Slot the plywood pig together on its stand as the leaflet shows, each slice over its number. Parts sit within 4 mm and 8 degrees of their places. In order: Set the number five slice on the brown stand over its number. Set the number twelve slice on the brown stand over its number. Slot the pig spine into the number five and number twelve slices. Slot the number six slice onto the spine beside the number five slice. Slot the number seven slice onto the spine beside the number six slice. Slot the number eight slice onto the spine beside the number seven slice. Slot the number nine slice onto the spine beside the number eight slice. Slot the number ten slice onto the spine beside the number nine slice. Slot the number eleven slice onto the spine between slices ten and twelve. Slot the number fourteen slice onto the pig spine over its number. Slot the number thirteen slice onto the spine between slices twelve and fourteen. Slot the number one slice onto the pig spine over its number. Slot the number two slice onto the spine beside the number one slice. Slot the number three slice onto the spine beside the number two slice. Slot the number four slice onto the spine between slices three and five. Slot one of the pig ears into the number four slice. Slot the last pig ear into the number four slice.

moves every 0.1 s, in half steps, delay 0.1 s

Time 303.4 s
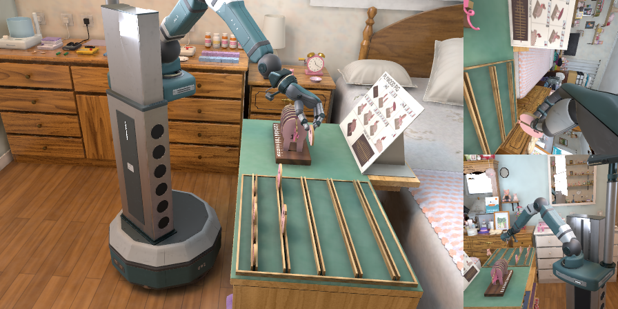C529 R569616506505562422600499506001t515539624i520555625m504553626e482530593

R587504469
R570504476497496498500
R543502488
hold
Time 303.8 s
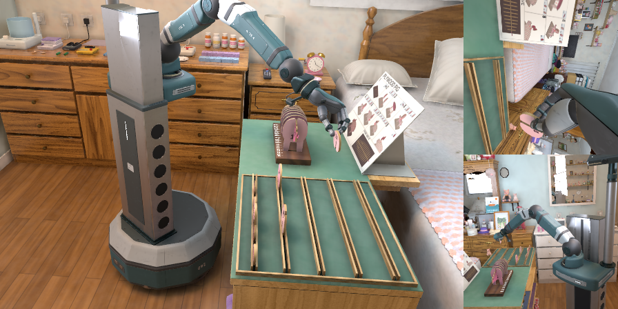C529 R585617499508562422600498509001t515539624i520555625m504553626e491542588

R503500502
hold
R502502501500500500500
hold
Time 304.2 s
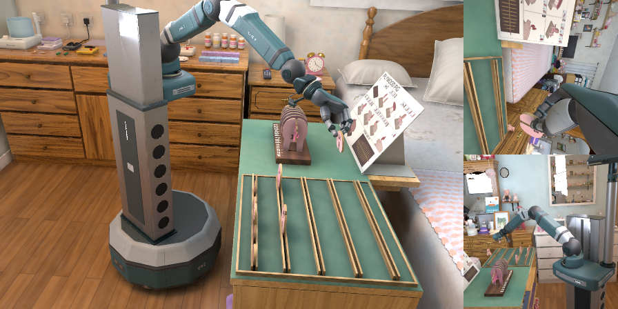C529 R586617499508561422600498509001t515539624i520555625m504553626e492544588

Ri500491497m501492496 B499500501
B496500505
B491500509
B485500512
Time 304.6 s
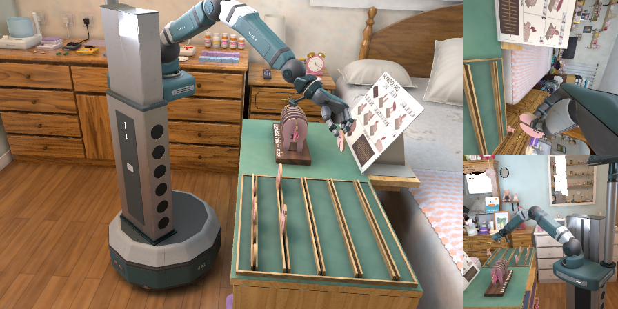C529 R587617501510562422599498511001t516539624i521555625m504553626e492544588

B479500513
B473500516
B469500519
B464500523
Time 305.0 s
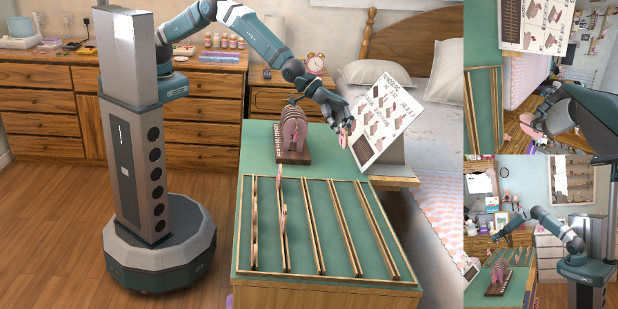C529 R589617506515561423598498518001t516539624i521555625m504553626e489544586

B459500528
R499500501 B454500533
Rt500516494m500491495 B450500539
R501500501 B447499545
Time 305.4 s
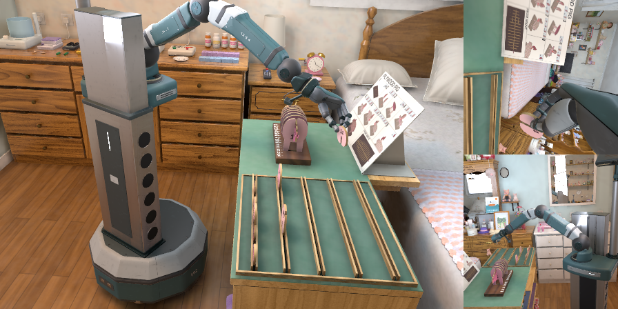C529 R588617509523562425596498528001t516539624i521555625m504553626e481544579

B443499550
R501500502 B439499553
B435498557
B433498563
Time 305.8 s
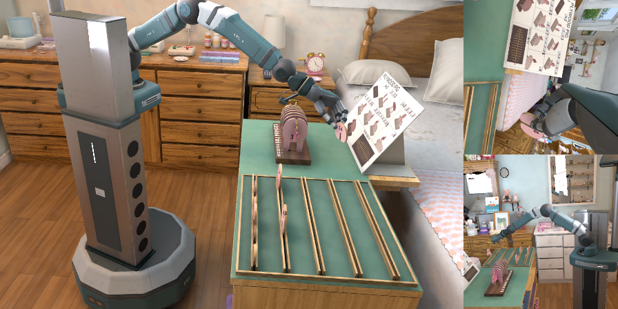C529 R588617516534562429591498542000t516539624i521555625m503553625e472544569

R501500502500500500500 B430497565
B428497567
B426496570
B426496571
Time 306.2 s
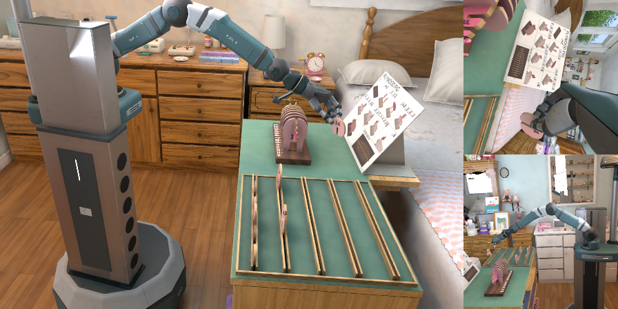C529 R587617524547562437581498558000t516539624i521555625m503553625e463544555

R501500504 B424496572
B423495571
B422495573
B422495572
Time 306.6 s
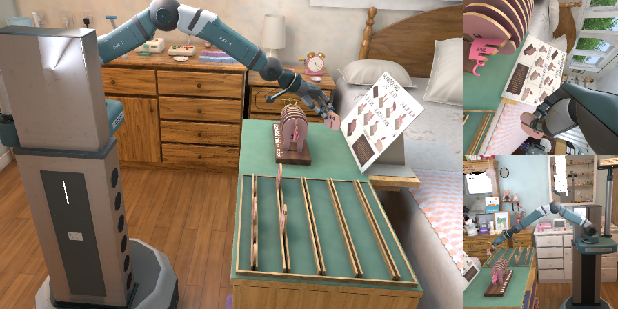C529 R583617535559562448567498574000t516539624i521555625m503553625e456544539

B423495570
B424495570
B425495568
B427495567
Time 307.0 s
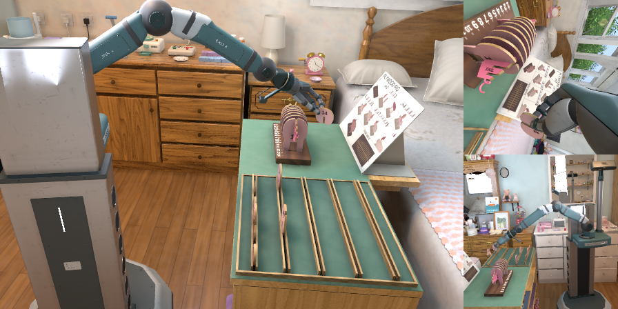C529 R578617543569562461551498586000t516539624i521555625m503553625e452544521

B429496564
B431496562
B434496560
R500500500 B437496559
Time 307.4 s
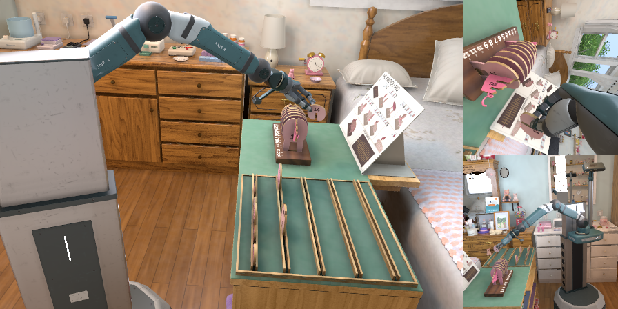C529 R572617550575562475534498594000t516539624i521555625m503553625e453544504

B441496553
B444497550
B448497546
R500500500 B452497543
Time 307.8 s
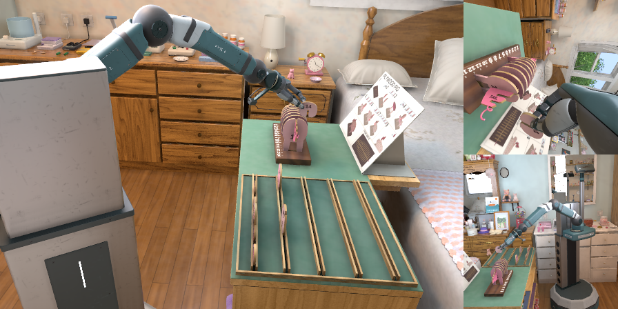C529 R566617554578562487519498598000t516539624i521555625m503553625e455544490

B457498539
Rt499516494i499492497m502491495 B461498533
B466498529
R500500500 B471499525
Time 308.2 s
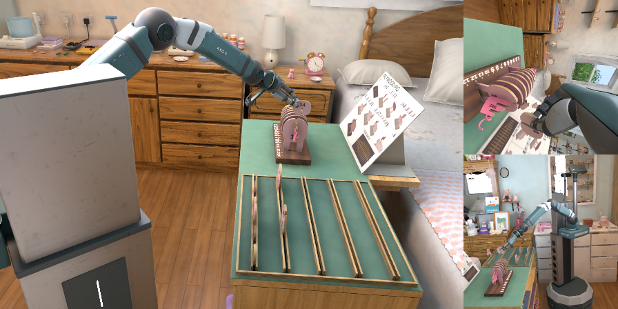C529 R561617557579562496507498600000t516539624i521555625m504553625e459544480

B477499518
B482499514
R500500500 B487499511
B493499506
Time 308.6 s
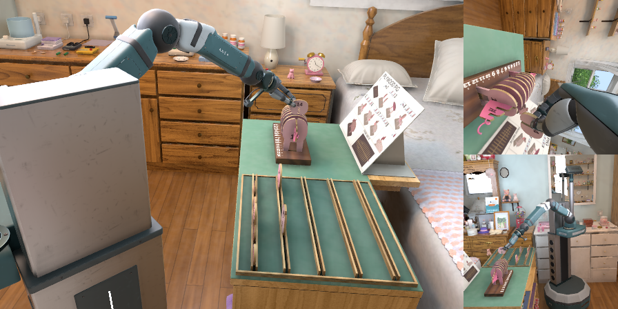C529 R559617558579562500502498600000t516539624i520555625m505553625e461544474

hold
hold
hold
hold
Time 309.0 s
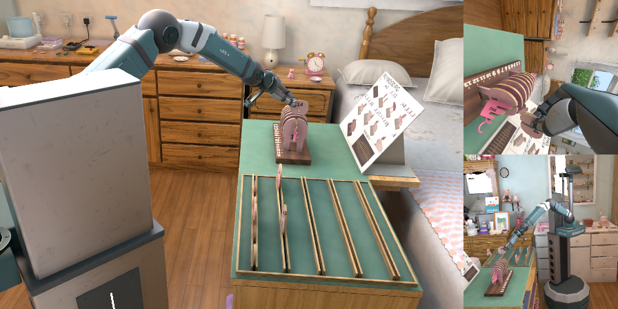C529 R559617557579562500501498600000t516539624i520555625m505553625e462544473

hold
hold
hold
hold
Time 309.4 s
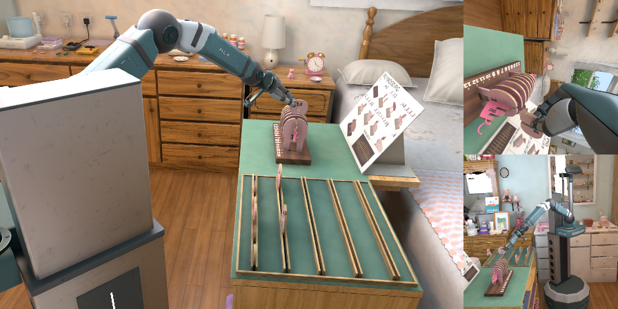C529 R559617558579562501501498600000t516539624i520555625m505553625e462544473

R499504497493498500500
R500514493486496500500
R502534489483494501500
R502550489482494503500
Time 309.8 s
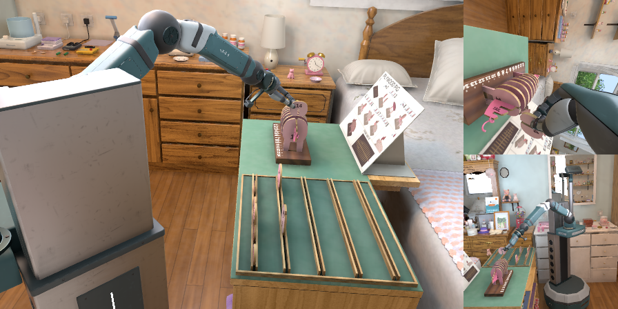C529 R559619557579562499499504600000t516539624i520555625m505553625e462544474

R502552494487496501500
R499542497
R498524499
R498510499500500500500
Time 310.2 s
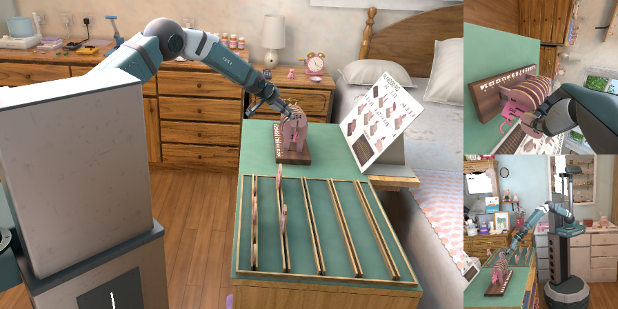C529 R559629555578562496496511599000t516539624i520555625m505553625e465549475

hold
hold
R502500501
R503504502
R502514501
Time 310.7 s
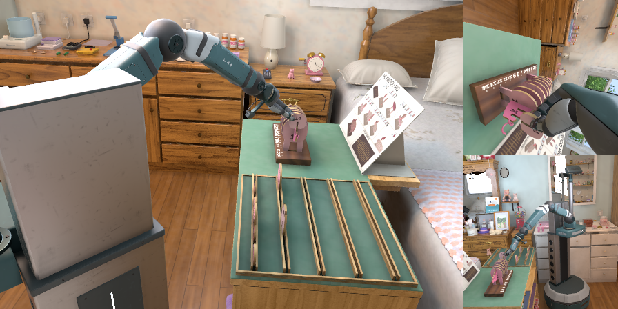C529 R559629555578562496496511599000t516539624i520555625m505553625e465549476

R500522500
R500528500
R500528500
R500518500
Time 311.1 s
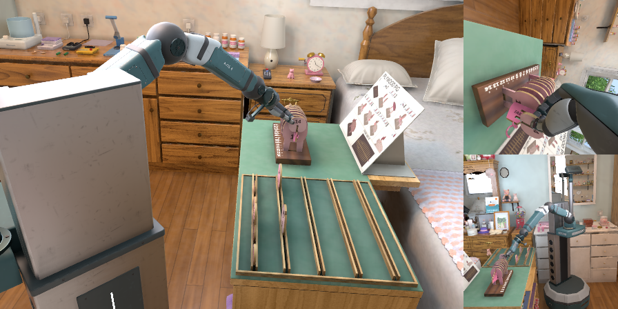C529 R559633555578562496496511599000t516539624i520555625m505553625e466552476

hold
hold
R498502499
R500506500
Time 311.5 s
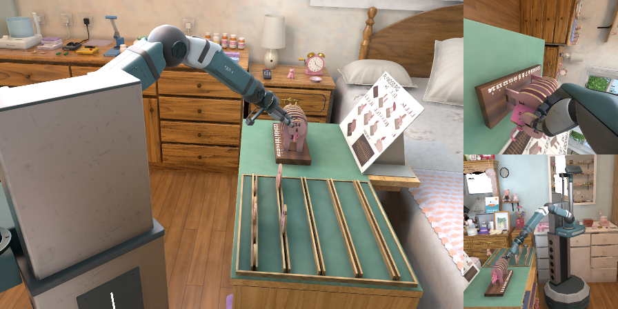C529 R559636555578562496496511599000t516539624i520555625m505553625e466553477

R500516500
R500526500
R500532500
R500528500
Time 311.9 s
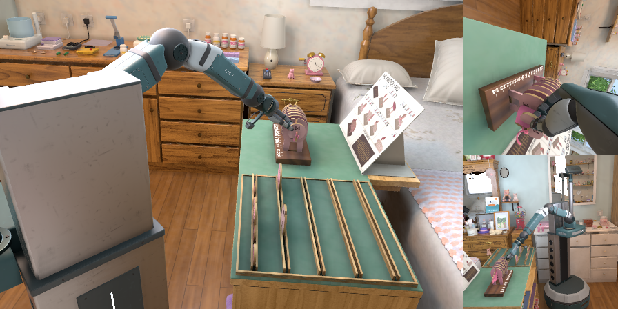C529 R559640555578562496496511599000t516539624i520555625m505553625e467554477

R498516499
R498506499
hold
hold
hold
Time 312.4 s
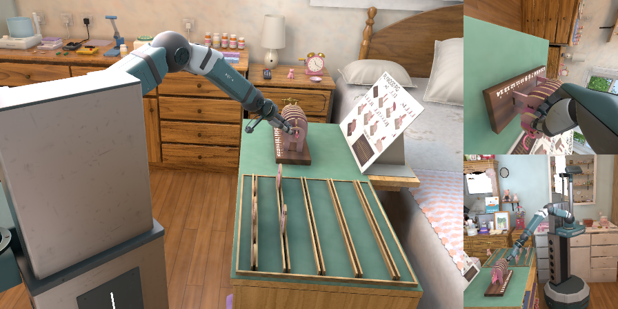C529 R559643555578562496496511599000t516539624i520555625m505553625e468557478

hold
R501500498
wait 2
Rt499508497i500496498m500495497
Rt501500500i500499500m500499500
R501500498t500498500i500502500m500502500
Rt500497500i500504500m500504500
hold
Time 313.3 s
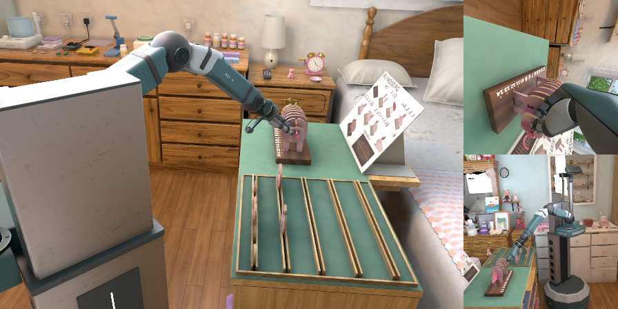C529 R559643555578562496496511599003t516537625i520556626m505554626e468556478

hold
Ri499500500
Ri500499500
hold
R498500499
R491490499m501502500
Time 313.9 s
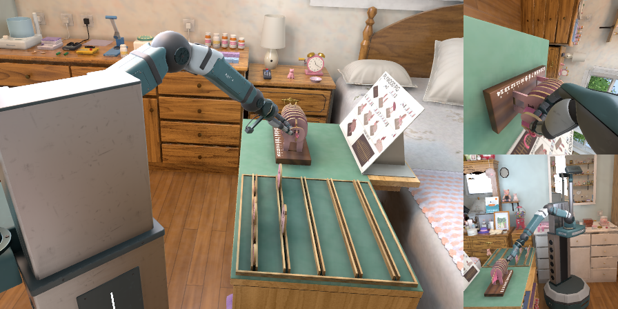C529 R559643555578562496496511599007t516535625i520559625m505556625e468556478

R478476501500498500500
R476454501m500502500
R483428501500498500500
R489422484502502501500
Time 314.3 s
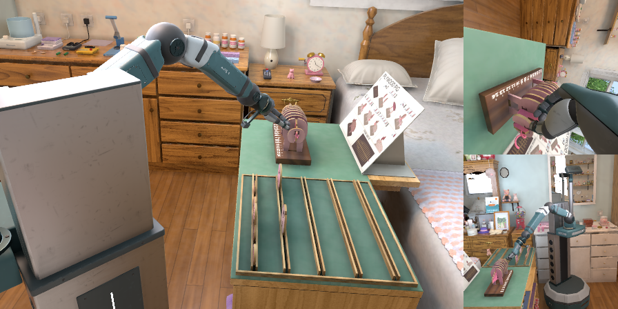C529 R555636556578562497495511599009t516535625i520559625m505559625e465551477

R488434455503506502500m499500500
R489456427506512502500i501500500
R488478410506514502500
R492490400506514502500t499500500
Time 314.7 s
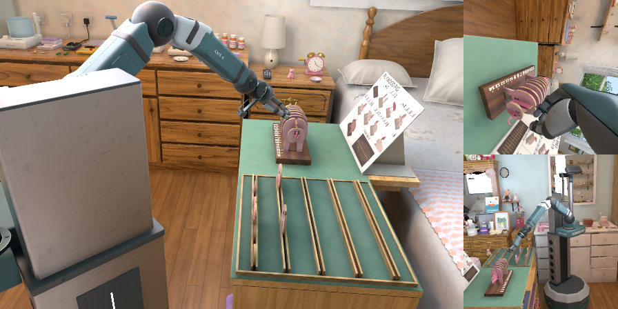C529 R552624545578563496500507600009t516535625i521558625m504559625e460539470

R493492399507516500500
R496494405507516500500
R496494420506514499500
R500496443503510499500
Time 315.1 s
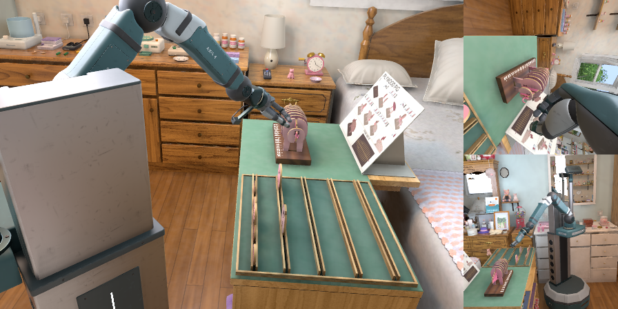C529 R551622526577563491510502599009t515535625i521558625m504559625e457530461

R501498472
hold
hold
hold
hold
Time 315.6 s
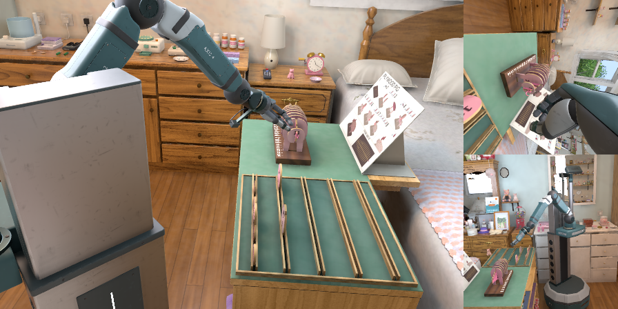C529 R550622520577563489513501599009t515535625i521558625m504559625e456527458

B500500499
B502500498
B506500494
B512500491
R499500502500500500500 B517500489
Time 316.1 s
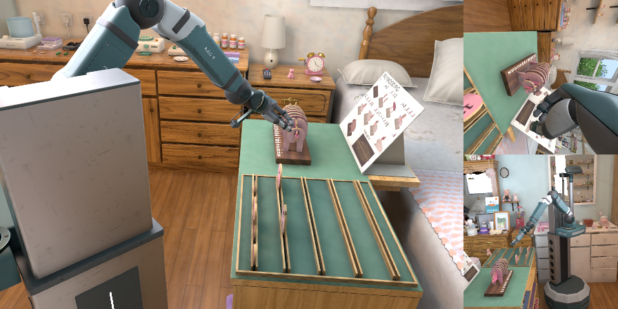C529 R551622519577563488515501599009t515535625i521558625m504559625e456527458

B522500488
B527500485
B532500482
B536500479
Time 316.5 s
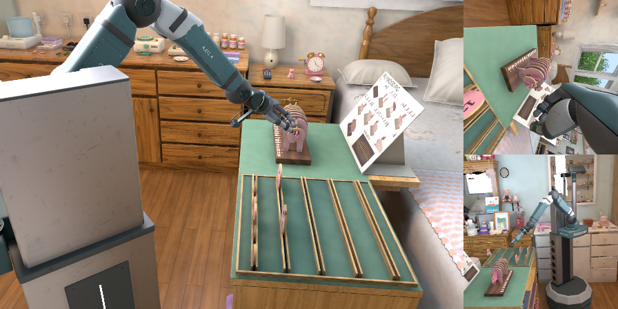C529 R553622517576563483521501598009t515535625i521558625m504559625e453527463

R500500500 B540500475
B545500470
B549500465
B553500460
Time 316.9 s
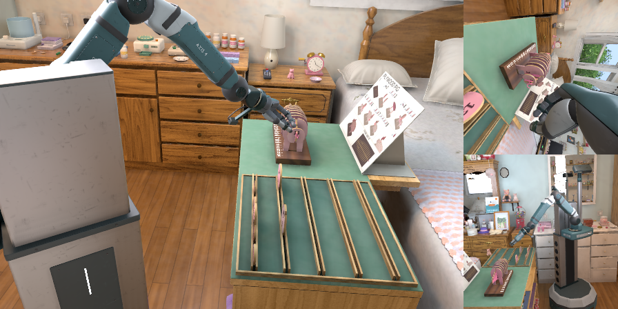C529 R552622518574563476530501595009t515535625i521558625m504559625e448527473

R501500498 B557500455
B560499451
R500500500 B562499446
B566498442
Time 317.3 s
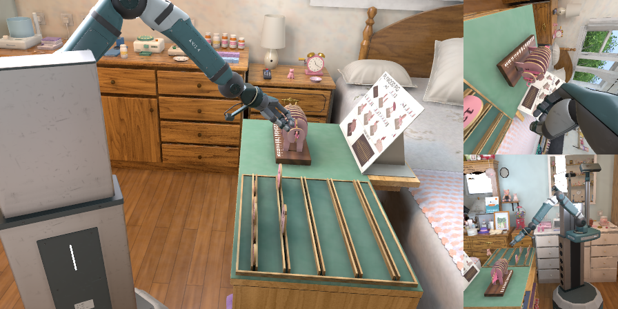C529 R551622520570563467542501591009t515535625i521558625m504559625e442527488

B568498439
B570497437
B573497435
B575496434
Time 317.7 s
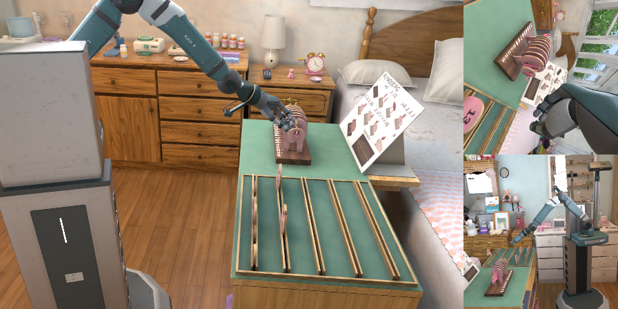C529 R550622519563563455557501582009t515535625i521558625m504559625e438527507

B576496434
B577496432
B577496433
R500500498 B578495432
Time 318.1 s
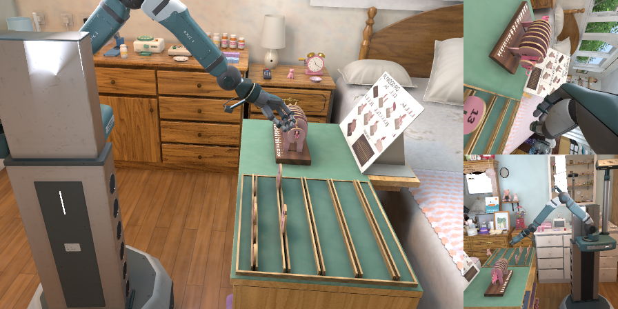C529 R550622519554563444571501570009t515535625i521558625m504559625e437527528

B577495432
B577495434
B577495435
B576495436
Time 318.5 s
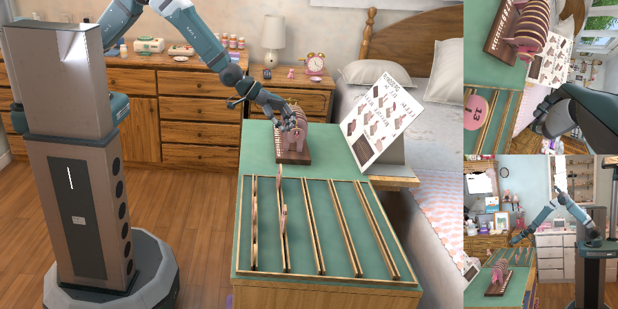C529 R549622517541563434584501554009t515535625i521558625m504559625e440527549

B574496437
B572496439
B570496439
B569496440
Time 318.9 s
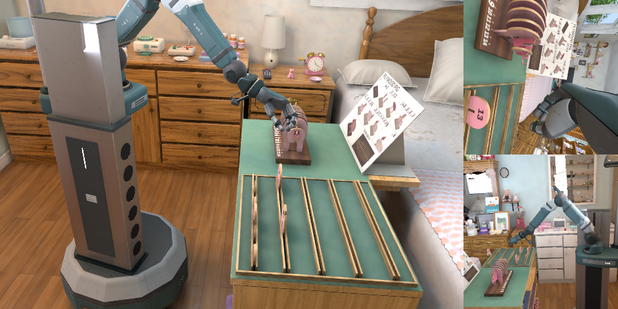C529 R549622518529563428593501538009t515535625i521558625m504559625e448527569

B566496445
B563496447
B559497450
R502500499 B556497453
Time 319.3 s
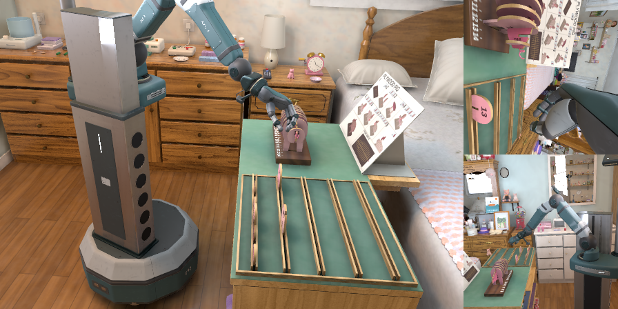C529 R548622517516563424598501521009t515535625i521558625m504559625e457527585

B553497456
R500500500 B548498459
B544498464
B540498466
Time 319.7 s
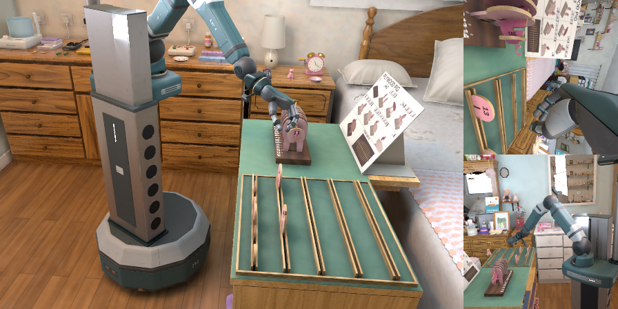C529 R548622518506563423600501508009t515535625i521558625m504559625e467527597

R500500500 B536498470
B531499475
B526499480
B521499484
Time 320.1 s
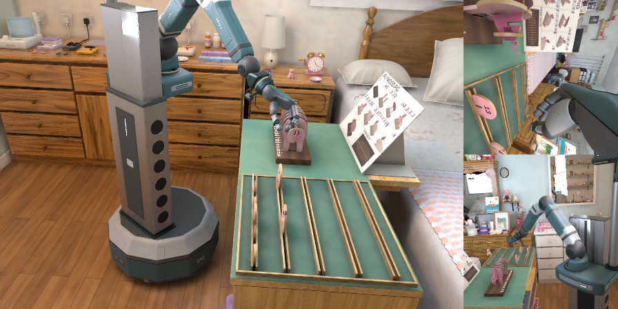C529 R548622518499563422600501499009t515535625i521558625m504559625e474527604

R500500500 B515499487
B510499491
R500500500 B506499494
hold
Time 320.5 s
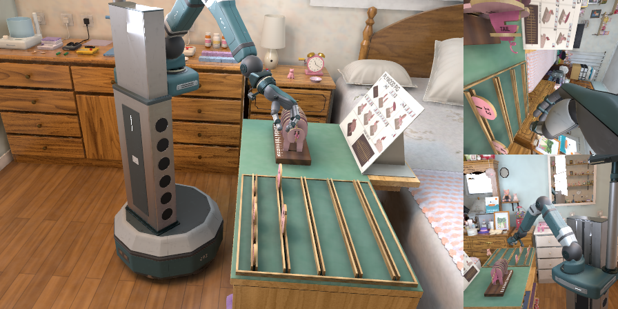C529 R548622518496563423600501495009t515535625i521558625m504559625e478527607

hold
hold
R500518500t500494500i500506500m500506500 B500500500
R500538500t500492500i500508500m500508500
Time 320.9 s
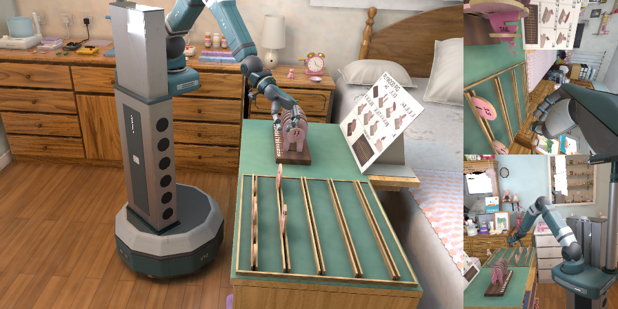C529 R548622518496563423600501495009t515535625i521558625m504559625e478527608

R498562499
R497574498
R497582498498500499500
R498580499
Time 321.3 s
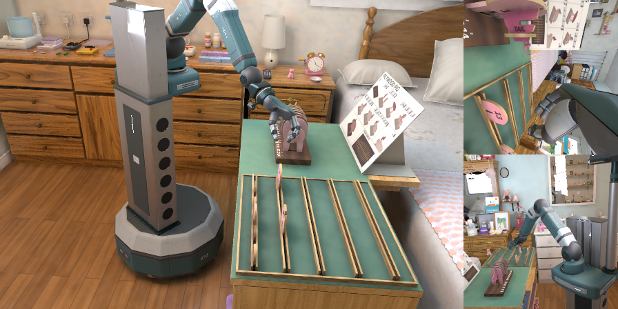C529 R548633518495563423600501495024t515527625i521566625m504567625e482533603

R500568500
R500550500
R499526502
hold
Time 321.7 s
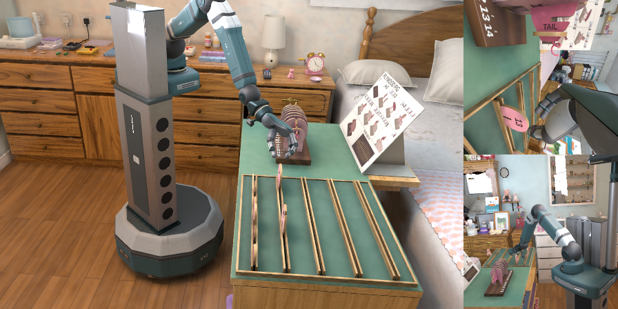C529 R548648518495563422600501495024t515527624i521566625m504567625e487541598

R500500500501500498500
hold
R500500500
R500500500500500500500
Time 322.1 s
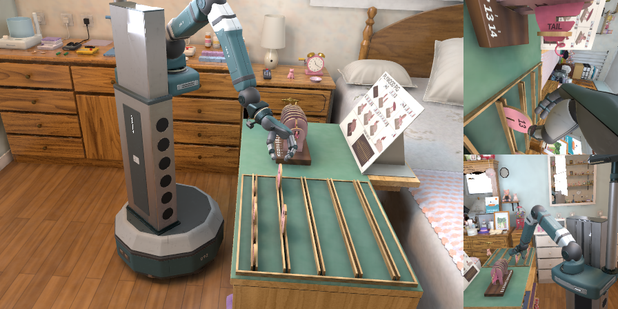C529 R548649518496563422600500494024t515527624i521566625m504567625e487542597

hold
R502500501
hold
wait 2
R500518500t500506500i500495500m500495500
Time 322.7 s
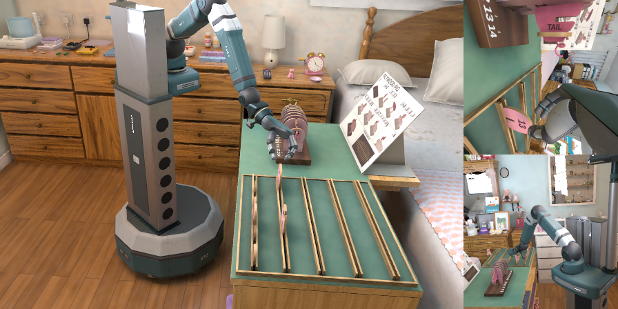C529 R548649518496563422600500495024t515527624i521566625m504567625e487542597

R500536500
R500540500t500506500i500495500m500495500
R500532500t500505500i500495500m500495500
R500518500t500505500i500495500m500495500
